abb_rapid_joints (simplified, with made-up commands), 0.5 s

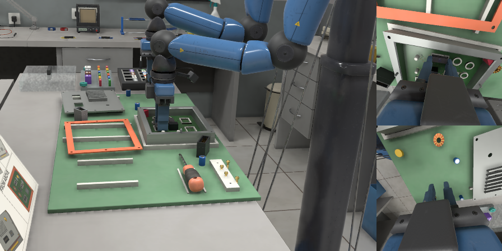R joints 5 -2 109 0 -107 -94, 420 -242 967, 0 0 -100, 100 0 0, 24. L joints -29 8 86 0 -94 29, 437 21 901, 0 0 -100, 0 -100 0, 35. Torso joints 831. Base. Camera 637 1239 1342, -21 -92 -34, -98 20 5
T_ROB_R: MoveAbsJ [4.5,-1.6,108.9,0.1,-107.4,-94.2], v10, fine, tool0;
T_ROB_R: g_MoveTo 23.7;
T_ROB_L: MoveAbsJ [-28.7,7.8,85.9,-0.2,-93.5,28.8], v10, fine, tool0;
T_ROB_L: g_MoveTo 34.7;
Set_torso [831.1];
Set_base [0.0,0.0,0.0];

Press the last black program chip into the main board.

T_ROB_R: MoveAbsJ [4.5,-1.6,108.9,0.1,-107.3,-94.2], v10, fine, tool0;
T_ROB_L: MoveAbsJ [-28.5,8.1,85.5,0.1,-93.7,28.6], v10, fine, tool0;
T_ROB_L: g_MoveTo 49.7;
Set_base [-0.1,0.1,0.0];
